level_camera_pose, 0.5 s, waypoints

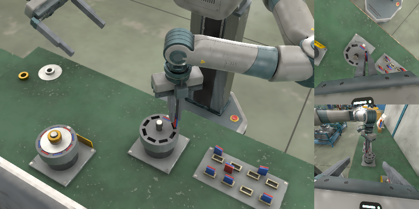R -203 617 794, 74 51 -43, -53 5 -84, 128. L 53 786 641, 0 100 0, 97 0 26, 9. Camera 936, 0 75 66, 100 0 0
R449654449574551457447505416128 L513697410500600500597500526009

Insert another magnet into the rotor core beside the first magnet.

R450654448574551456447505416128 L513698411500600500597500526000
